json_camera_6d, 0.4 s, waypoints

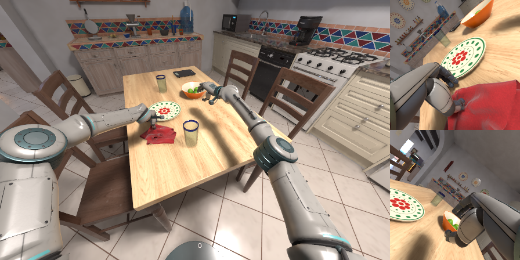R 38 -213 790, -37 22 91, -45 -89 3, 45, tips 15 18 122, 21 77 123, 4 77 123, -13 78 119, -28 80 107. L -245 -37 796, -2 62 79, 15 78 -61, 39, tips 15 -21 122, 21 -75 123, 4 -75 123, -13 -75 120, -27 -77 107. Camera 545, 0 -73 -69
{"right": {"position": [0.038, -0.213, 0.790], "rotation": [-0.817, 0.392, -0.423, -0.447, -0.894, 0.033], "gripper": 0.045, "thumb": [0.015, 0.018, 0.122], "index": [0.021, 0.077, 0.123], "middle": [0.004, 0.077, 0.123], "ring": [-0.013, 0.078, 0.119], "little": [-0.028, 0.080, 0.107]}, "left": {"position": [-0.245, -0.037, 0.796], "rotation": [0.989, -0.106, 0.108, 0.150, 0.778, -0.610], "gripper": 0.039, "thumb": [0.015, -0.021, 0.122], "index": [0.021, -0.075, 0.123], "middle": [0.004, -0.075, 0.123], "ring": [-0.013, -0.075, 0.120], "little": [-0.027, -0.077, 0.107]}}

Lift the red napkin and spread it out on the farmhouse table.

{"right": {"position": [0.038, -0.213, 0.790], "rotation": [-0.817, 0.392, -0.423, -0.447, -0.894, 0.033], "gripper": 0.044, "thumb": [0.015, 0.017, 0.122], "index": [0.021, 0.077, 0.123], "middle": [0.004, 0.076, 0.123], "ring": [-0.013, 0.078, 0.119], "little": [-0.028, 0.080, 0.107]}, "left": {"position": [-0.245, -0.051, 0.782], "rotation": [0.989, -0.106, 0.108, 0.150, 0.778, -0.610], "gripper": 0.040, "thumb": [0.015, -0.020, 0.122], "index": [0.021, -0.075, 0.123], "middle": [0.004, -0.075, 0.123], "ring": [-0.013, -0.075, 0.120], "little": [-0.027, -0.077, 0.108]}}
